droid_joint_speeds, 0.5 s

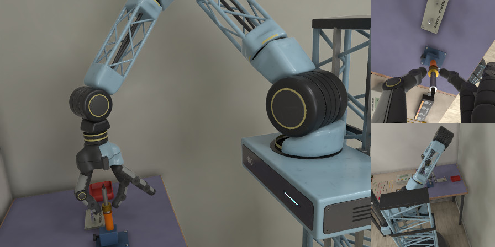R joints 65 42 54 126 -56 41 -167, 540 -182 127, 0 0 -100, -96 -29 0, 30, tips 0 -27 175, 30 122 159, 0 26 178, -30 122 159. Torso joints 545. Camera 487 708 591, -19 -94 -29, -97 22 -7

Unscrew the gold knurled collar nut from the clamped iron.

[-0.14, -0.11, -0.19, 0.00, 0.18, -0.12, 0.75, 0.80, 0.000, 0.000, 0.000, 0.000, 0.005, -0.002, 0.000, 0.000, 0.000, 0.000, 0.002, -0.002, 0.000]
